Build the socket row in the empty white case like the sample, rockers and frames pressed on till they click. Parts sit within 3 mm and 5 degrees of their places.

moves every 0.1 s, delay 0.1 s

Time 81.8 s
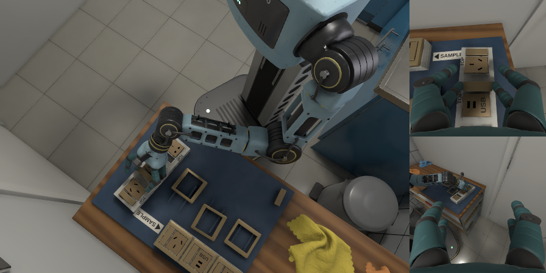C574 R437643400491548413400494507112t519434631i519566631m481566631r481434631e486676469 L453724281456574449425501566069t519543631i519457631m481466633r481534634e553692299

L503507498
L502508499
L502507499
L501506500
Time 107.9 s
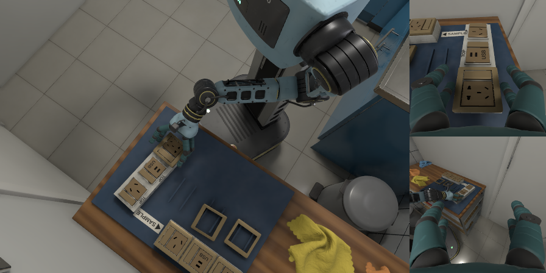C574 R437643400491548413400494507112t519434631i519566631m481566631r481434631e486675469 L473729303448561439424501565098t519557631i519443631m481447633r481554633e577694340

hold
Lm500496499
Lr500501499
hold
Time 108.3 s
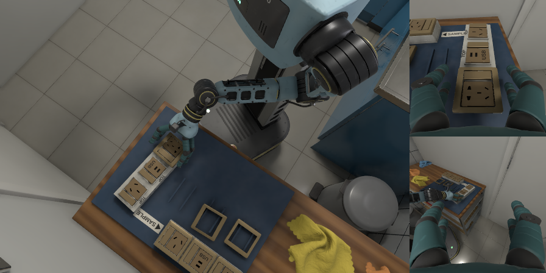C574 R437643400491548413400494507112t519434631i519566631m481566631r481434631e486675469 L472729303448561439424501565098t519557631i519443631m481440631r481560631e577694340

hold
L501491500t500488500i500511500m500511500r500490500
L501483500r500488500
L501483500t500489500i500511500m500510500r500489500
Lt500489500i500511500m500510500r500489500
L502496500t500490500i500511500m500510500r500489500
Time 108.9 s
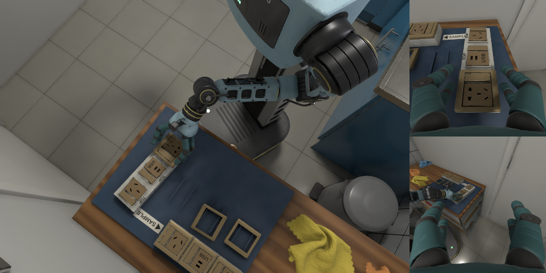C574 R437643400491548413400494507112t519434631i519566631m481566631r481434631e486675469 L472725303448561440424501565075t519545631i519453631m481450632r481549631e577694341

L502499501t500496500i500510500m500510500r500489500
Lt500496500i500504500m500510500r500496500
Li500503500m500503500r500496500
L502500501m500504500r500496500
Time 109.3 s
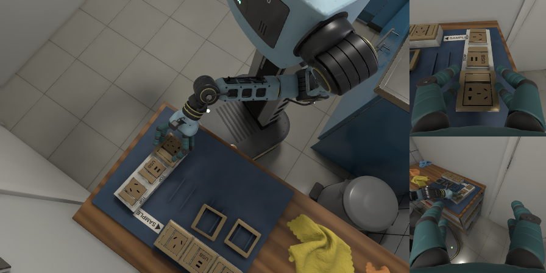C574 R437643400491548413400494507112t519434631i519566631m481566631r481434631e486675469 L473724303448561439424501565058t519537631i519463631m481461632r481539631e577694342

Lt500497499i500506499m500504499r500494499
L502500501500500501500t500489498i500518497m500517497r500482497
Lt500501500i500500499m500501500r500499500
Li500496500m500498500
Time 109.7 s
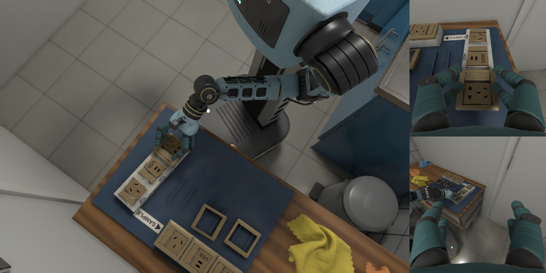C574 R437643400491548413400494507112t519434631i519566631m481566631r481434631e486675469 L473724303448560439424501565042t519530630i519472630m481470631r481529630e578694342

L502501500t500506501
L502504500
L501508500
L501510500
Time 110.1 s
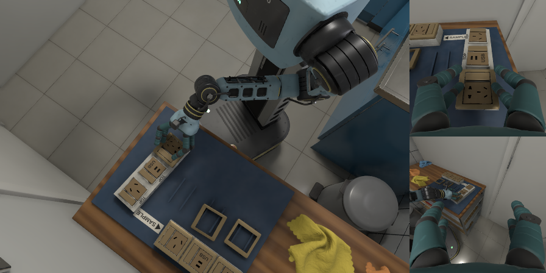C574 R437643400491548413400494507112t519434631i519566631m481566631r481434631e486675469 L473725303448560439424500565054t519535631i519465631m481465631r481535631e578694342

L501511499
L501511499r500501500
L501513499
Lr500502500
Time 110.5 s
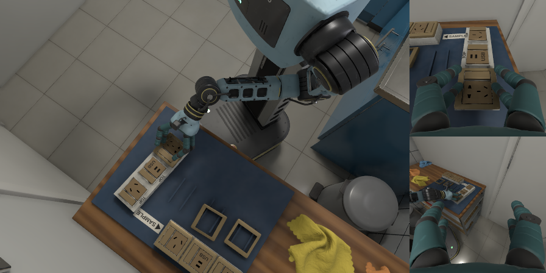C574 R438643401491548413400494508112t519434631i519566631m481566631r481434631e486675469 L473726303447559439424500565054t519535631i519465631m481464631r481534631e578694341

hold
hold
L503502497502501498500t500506500i500494500m500494501r500509501e502502496
L505493493504503496500t500518500i500482500m500480501r500524500e505502493
L511489484507508493500t500521500i500479501m500471500r500532499
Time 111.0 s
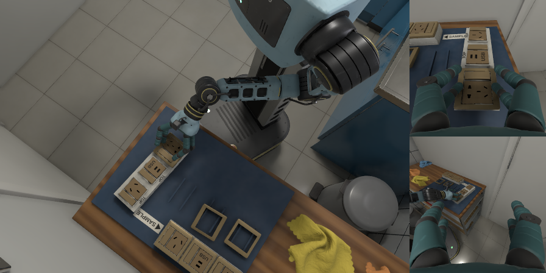C574 R438643400491548413400494507112t519434631i519566631m481566631r481434631e486676469 L473726303448560440424500565060t519539631i519462631m481464631r481536631e579694341

L516487475509514491500i500483500r500532496
L521489470510517490500m500491499r500509499
L523492468509519489500m500501499r500497500e515503457
L523494467509520489500m500504500r500492502
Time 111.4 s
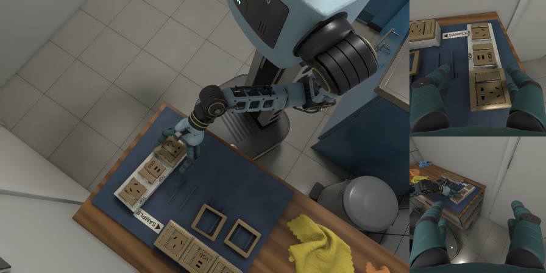C574 R437643400491548413400494507112t519434631i519566631m481566631r481434631e486676469 L479723296447571454435500576097t519557631i519444631m481439631r481564630e583695331

L523496466508521488500
L524497466507521488500
L525497465506522489500
L528498464504522490500
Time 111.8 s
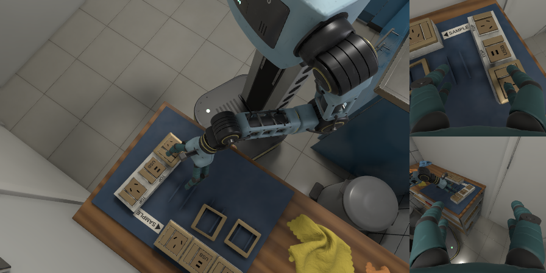C574 R437643400491548413400494507112t519434631i519566631m481566631r481434631e486676469 L486723285448581473455501589098t519557631i519443631m481442631r481558631e588694315

L529498463503523492500
L530499463502524495500
L531499463502524497500
L532499463501524500500
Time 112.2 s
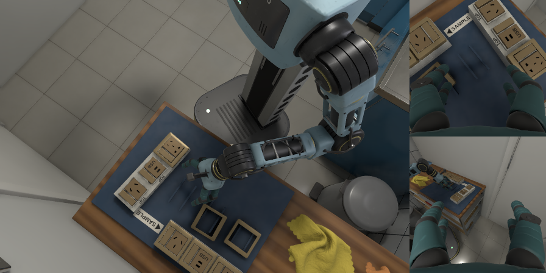C574 R437643400491548413400494507112t519434631i519566631m481566631r481434631e486676469 L496722273451586490481500598098t519557631i519443631m481442631r481558631e595689301

L533499463500524503500
L532500464500524506500
L532500464501523509500
L531500465502522511500
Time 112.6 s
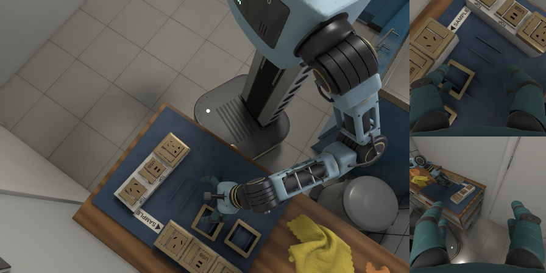C574 R437643400491548413400494507112t519434631i519566631m481566631r481434631e486676469 L506722261447585505509500600098t519557631i519443631m481442631r481558631e603681294

L531500466502521512500
L530501467503520513500
L529502468504520514500
L528503468506519515500
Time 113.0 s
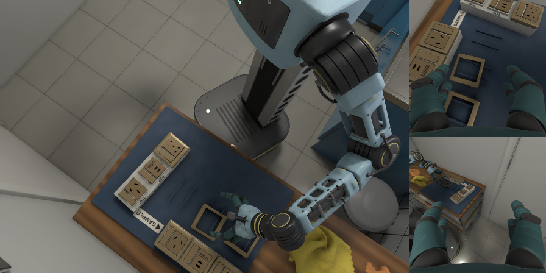C574 R437643400491548413400494507112t519434631i519566631m481566631r481434631e486676469 L516722249439576522533499595098t519557631i519443631m481442631r481558631e604678290

L527503469506519515500
L524504473506516513500
L520505478505513510500
L514505485504509507500
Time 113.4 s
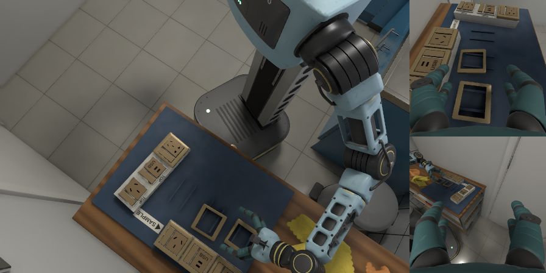C574 R437643400491549413400494507112t519434631i519566631m481566631r481434631e486676469 L525723240434563540552500586098t519557631i519443631m481442631r481558631e598677282

L509505491503506504500
L505503496501503502500
hold
hold
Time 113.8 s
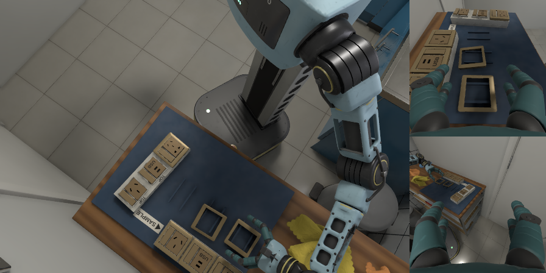C574 R437643400491549413400494507112t519434631i519566631m481566631r481434631e486676469 L528725236433558547557500582098t519557631i519443631m481442631r481558631e595676279

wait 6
L500500502
hold
hold
hold
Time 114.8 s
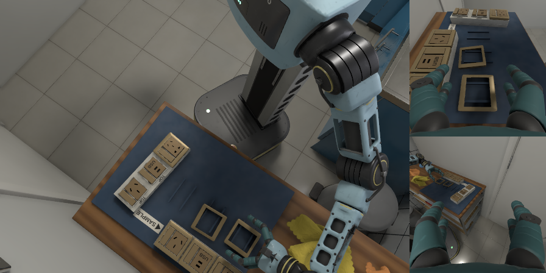C574 R437643400491549413400494507112t519434631i519566631m481566631r481434631e486676469 L528725237433558547557500582098t519557631i519443631m481442631r481558631e595676279

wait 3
L501505500
L501512500
L501518501
L500520501
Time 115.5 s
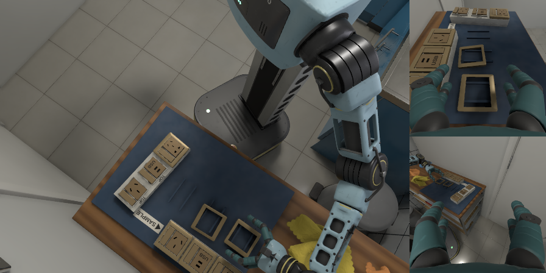C574 R437643400491549413400494507112t519434631i519566631m481566631r481434631e486676469 L528727237433558547557500582098t519557631i519443631m481442631r481558631e593677279

L500519501500500499500
L500516501
L501511500
L501506500
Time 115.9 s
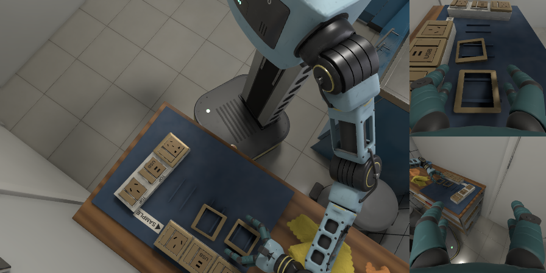C574 R437643400491549413400494507112t519434631i519566631m481566631r481434631e486676469 L528734237434558547558500582098t519557631i519443631m481442631r481558631e590678279

L501503500
hold
hold
hold
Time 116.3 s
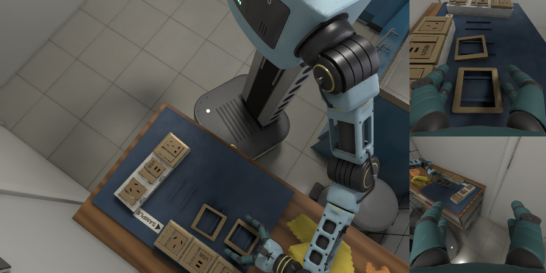C574 R437643400491549413400494507112t519434631i519566631m481566631r481434631e486676469 L528735237434558547558500582098t519557631i519443631m481442631r481558631e590678278

Lm500506500r500495500
Lm500515503r500485503
Lm500515502r500485502
Lm500515502r500485502
Lm500515501r500485501
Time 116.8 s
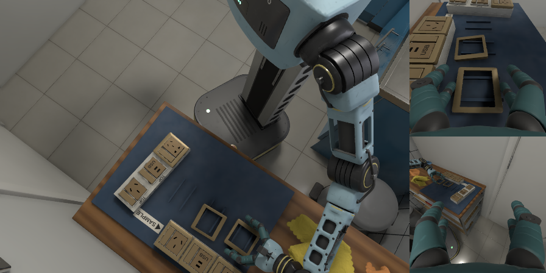C574 R437643400491549413400494507112t519434631i519566631m481566631r481434631e486676469 L528735237434559547557500582098t519557631i519443631m481452633r481548633e590678278

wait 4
L496489502499498499500
L491479505497496497500
L480473510495491493500
L471474514494487490500
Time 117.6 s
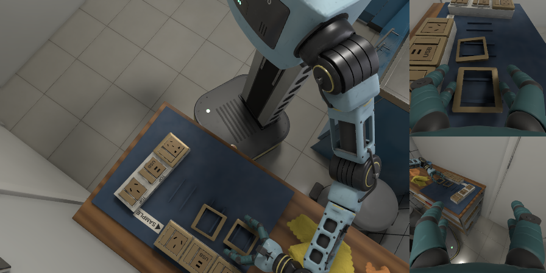C574 R437643400491549413400494507112t519434631i519566631m481566631r481434631e486676469 L526731237434561544555500583098t519557631i519443631m481452633r481548633e594678281

L463479517493483488500
L460483518493481487500
L458487518494480487500
L458489518495480488500
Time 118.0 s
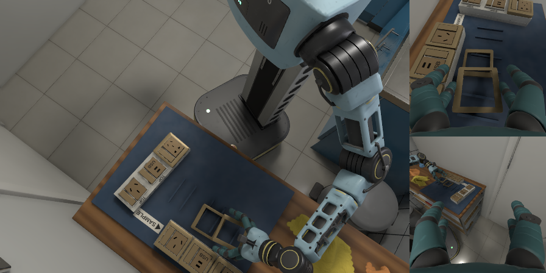C574 R437643400491549413400494507112t519434631i519566631m481566631r481434631e486675469 L514725242438574526538500592098t519557631i519443631m481452633r481548633e599678284

L456491518497479488500
L455492518497479489500
L454493518498478491500
L454494517499477493500
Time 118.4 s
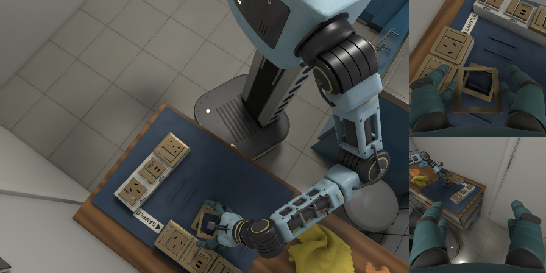C574 R437643400491549413400494508112t519434631i519566631m481566631r481434631e486675469 L499723248445583509516499599098t519557631i519443631m481452633r481548633e593679282

L453494518500476495500
L452495518500475497500
L453496519500475501500
L454496519499475504500
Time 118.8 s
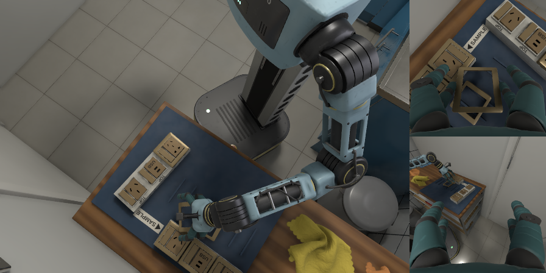C574 R437643400491549413400494508112t519434631i519566631m481566631r481434631e486676469 L483721253450587494488500599098t519557631i519443631m481452633r481548633e580685283

L456497519498476507500
L457498518497477509500
L459499518496478510500
L461500518495479511500e470513529
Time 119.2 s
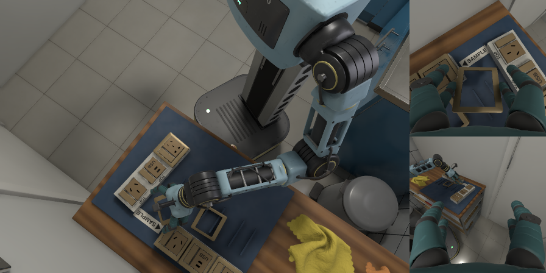C574 R437643400491549413400494508112t519434631i519566631m481566631r481434631e486676469 L468721259448583478461500592098t519557631i519443631m481452633r481548633e568691291

L463501518493479512500e473511530
L465502518492480513500
L466504518491480513500
L468506518490481513500
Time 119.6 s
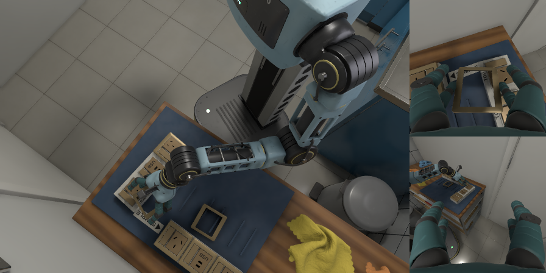C574 R437643400491549413400494508112t519434631i519566631m481566631r481434631e486676469 L455721264445573459440500580098t519557631i519443631m481452633r481548633e558694302

L472507516490484511500
L477508514491487509500
L484508510494491506500
L491509506496495504500
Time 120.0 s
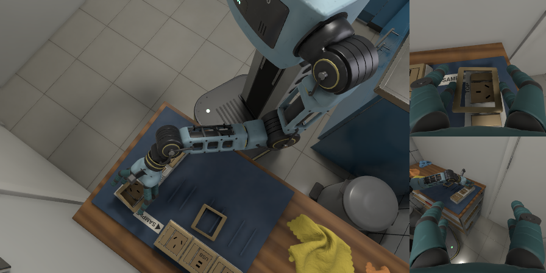C574 R437643400491549413400494508112t519434631i519566631m481566631r481434631e486676469 L445723269447562442426500568098t519557631i519443631m481452633r481548633e550695311

hold
L500503501
hold
hold
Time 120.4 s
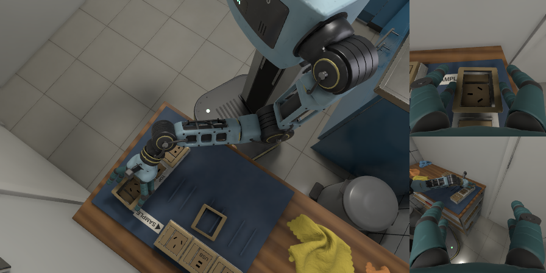C574 R437643400491548413400494507112t519434631i519566631m481566631r481434631e486676469 L443724270447559439425500566098t519557631i519443631m481452633r481548633e549695313

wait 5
L502500498
hold
hold
hold
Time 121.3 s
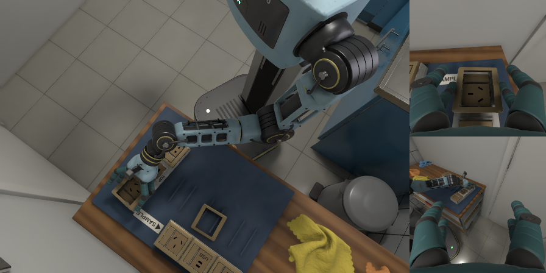C574 R437643400491548413400494507112t519434631i519566631m481566631r481434631e486676469 L444725270447559439425500566098t519557631i519443631m481452633r481548633e549695312

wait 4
L502502499500499500500
L502504499
L502507499
L502508499
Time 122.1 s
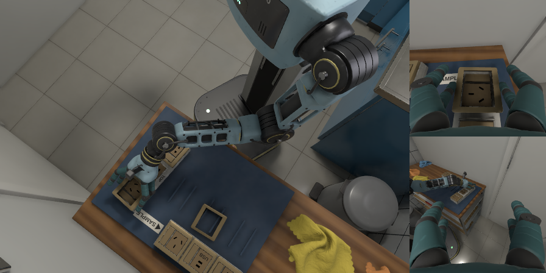C574 R437643400491548413400494507112t519434631i519566631m481566631r481434631e486676469 L444726269447559439424500565098t519557631i519443631m481452633r481548633e549695313

L502508500
L501506500
L501504500
L501503500
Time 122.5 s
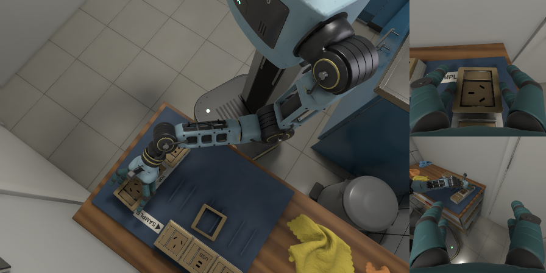C574 R437643400491548413400494507112t519434631i519566631m481566631r481434631e486676469 L444728269447559439424500565098t519557631i519443631m481452633r481548633e549695313

hold
hold
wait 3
Lm500494500r500506500
hold
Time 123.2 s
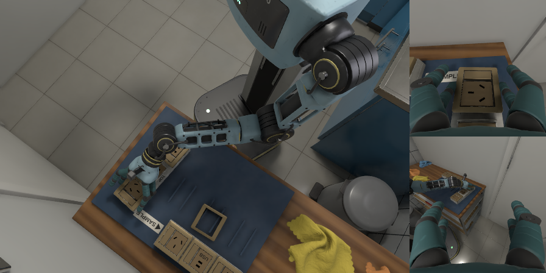C574 R437643400491548413400494507112t519434631i519566631m481566631r481434631e486676469 L444729269447559439424500565098t519557631i519443631m481452633r481548633e549695313

Lm500494500r500506500
Lm500493499r500507499
Lm500492498r500508498
Lr500506498
